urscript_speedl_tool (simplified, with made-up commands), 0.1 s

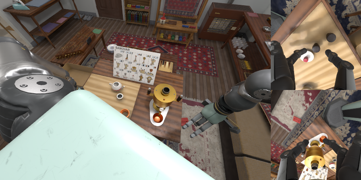R 326 532 157, -1 100 0, -82 -1 -57, 40, tips 0 -30 145, 23 103 129, 0 28 147, -23 102 129. L -450 820 430, 1 100 0, -50 0 87, 52, tips 0 36 145, 23 -99 132, 0 -33 147, -23 -103 129. Base. Head 35 58. Camera 874, 0 85 53, 100 0 0

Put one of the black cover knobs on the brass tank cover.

right: speedl(in_tool([0.000, 0.000, 0.000, 0.00, 0.00, 0.00]), a=5)
right: rq_move(172)
right: set_thumb([0.000, 0.000, 0.000])
right: set_index([0.000, 0.000, 0.000])
right: set_middle([0.000, 0.000, 0.000])
right: set_ring([0.000, 0.000, 0.000])
left: speedl(in_tool([0.008, 0.003, 0.044, 0.00, 0.00, 0.00]), a=5)
left: rq_move(194)
left: set_thumb([0.000, -0.033, 0.000])
left: set_index([0.000, 0.000, 0.000])
left: set_middle([0.000, 0.033, 0.000])
left: set_ring([0.000, 0.000, 0.000])
set_base([0.000, 0.000, 0.00])
set_head([0.00, 0.00])
